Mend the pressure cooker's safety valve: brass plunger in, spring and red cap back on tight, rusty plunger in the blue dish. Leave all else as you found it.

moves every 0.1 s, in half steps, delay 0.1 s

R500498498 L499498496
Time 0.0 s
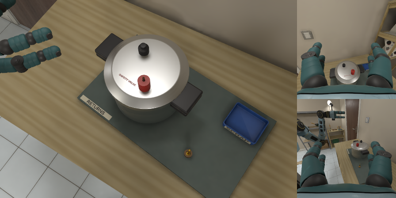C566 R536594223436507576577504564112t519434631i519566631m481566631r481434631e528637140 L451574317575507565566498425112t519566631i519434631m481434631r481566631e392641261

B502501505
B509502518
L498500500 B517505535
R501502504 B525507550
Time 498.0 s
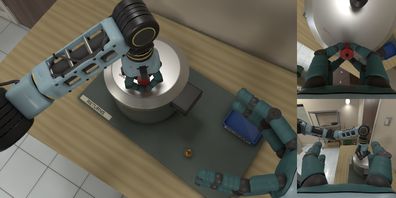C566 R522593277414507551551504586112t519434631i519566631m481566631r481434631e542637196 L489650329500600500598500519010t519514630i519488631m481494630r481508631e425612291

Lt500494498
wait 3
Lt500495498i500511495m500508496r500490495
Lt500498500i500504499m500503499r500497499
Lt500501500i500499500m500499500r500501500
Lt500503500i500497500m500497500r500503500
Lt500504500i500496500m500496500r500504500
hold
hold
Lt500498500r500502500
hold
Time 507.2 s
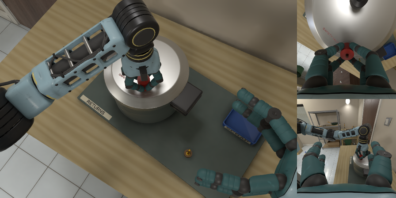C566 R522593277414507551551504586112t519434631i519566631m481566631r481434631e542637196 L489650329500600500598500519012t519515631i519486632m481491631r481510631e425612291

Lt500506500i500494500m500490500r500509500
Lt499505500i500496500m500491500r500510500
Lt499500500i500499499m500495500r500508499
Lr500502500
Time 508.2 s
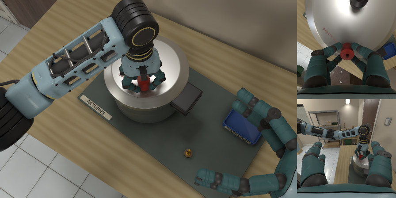C566 R522593277414507551551504586112t519434631i519566631m481566631r481434631e542637196 L489650329500600500598500519016t518516631i519484631m481484631r481517631e425612291

Lt500501500i500504501m500505500r500495500
Lm500505500r500495500
Li500499500m500505500r500495500
Lm500505500r500494500
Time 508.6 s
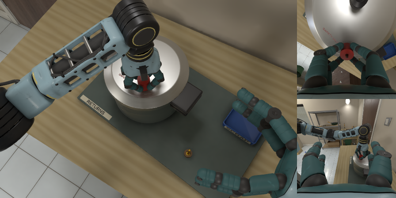C566 R522593277414507551551504586112t519434631i519566631m481566631r481434631e542637196 L489650329500600500598500519013t518516631i519487632m481489631r481512632e425612291

Lm500501500r500493500
Lr500493499
Lt500495498i500508497m500508496r500492496
Lt500490497i500515495m500515493r500487493
Lt500487495i500519492m500520490r500483490
L496498500t500492497i500512495m500512494r500489494
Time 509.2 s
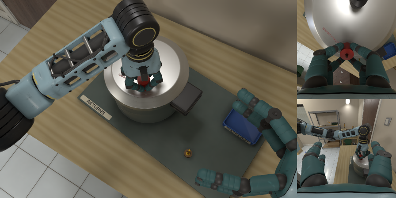C566 R522593277414507551551504586112t519434631i519566631m481566631r481434631e542637196 L489650329500600500598500519011t519514631i519487631m481494630r481507631e425612291

Lt500492497i500513495m500511495r500488494
Lt500491496i500515493m500513493r500486492
Lt500490496i500517492m500515492r500484491
hold
Lt499491496r500484492
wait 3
Lt500495499i500508497m500508497r500492497
Lt501500500i500499500m500499500r500499500
Lt500502500i500498500m500498500r500502500
Lt500504500i500496500m500496500r500504500
hold
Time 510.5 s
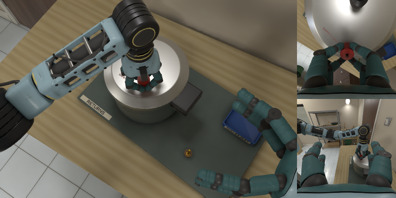C566 R522593277414507551551504586112t519434631i519566631m481566631r481434631e542637196 L489650329500600500598500519013t520515630i519486631m481493630r481509631e425612291

Lm500497500
Li500500499m500497500
Lt500498500r500502500
Lr500502499
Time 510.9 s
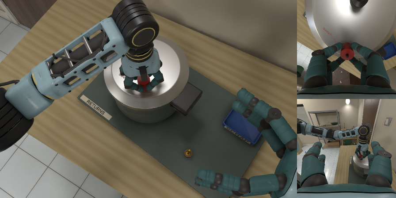C566 R522593277414507551551504586112t519434631i519566631m481566631r481434631e542637196 L489650329500600500598500519016t520517631i519484630m481490630r481512631e425612291

hold
Li500500501
Lm500501500
Lt499496500i500502501m500503501r500497500
Li500503501r500497501
Lt499501501i500504501m500498501r500497501
Li500504500r500496500
Lt500502500i500501500r500494500
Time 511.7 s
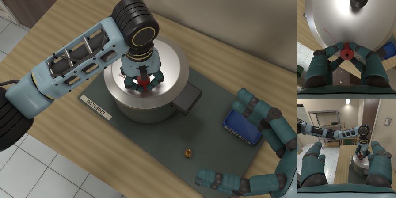C566 R522593277414507551551504586112t519434631i519566631m481566631r481434631e542637196 L489650329500600500598500519013t519515631i519486632m481489631r481512632e425612291

hold
Lr500493499
Lt500496499i500506498m500506498r500494497
Lt500491497i500513495m500512495r500488494
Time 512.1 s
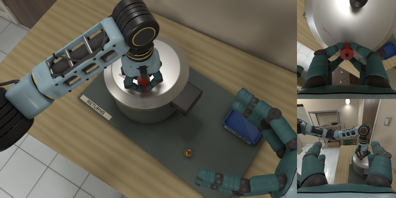C566 R522593277414507551551504586112t519434631i519566631m481566631r481434631e542637196 L489650329500600500598500519013t519516631i519486632m481489631r481509632e425612291

Lt500488495i500519491m500518491r500482490
Lt500492497i500514494m500510495r500487493
Li500514494r500487494
Lt499492497i500515493m500509496r500486493
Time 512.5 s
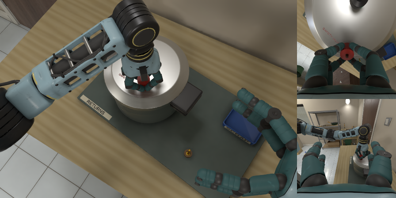C566 R522593277414507551551504586112t519434631i519566631m481566631r481434631e542637196 L489650329500600500598500519009t519513630i519488631m481493629r481507631e425612291

Lt499493497i500514494m500508497r500488494
Lt499493498i500513495m500507498r500489495
Lt500492497i500515493m500509496r500487493
Lt500490496i500518492m500511494r500485492
Li500518491m500512494r500484492
Lt500492497i500514494m500509496r500488494
Lt500498499i500505498m500503499r500496498
Lt500501500i500499500m500498500r500501500
Lt500503500i500497500m500496500r500503500
Lt500504500i500496500m500495500r500504500
hold
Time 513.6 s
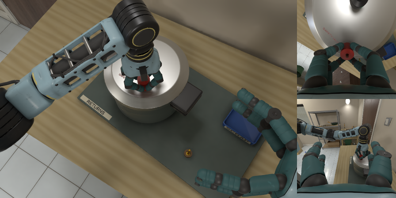C566 R522593277414507551551504586112t519434631i519566631m481566631r481434631e542637196 L489650329500600500598500519015t519516630i519486631m481490630r481510631e424612291

Li500497500r500503500
Lt500499500
Lt500498500i500499500r500502500
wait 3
Lt499497501i500505500m500502501r500497501
hold
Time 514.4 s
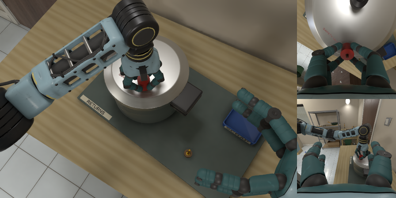C566 R522593277414507551551504586112t519434631i519566631m481566631r481434631e542637196 L489650329500600500598500519017t519516630i519483631m481488630r481513631e425612291

Lt499499500i500505500m500503501r500496500
Lt500502500i500505500m500504501r500494500
Li500500499m500499500r500494500
Lt500501500m500499500r500493500
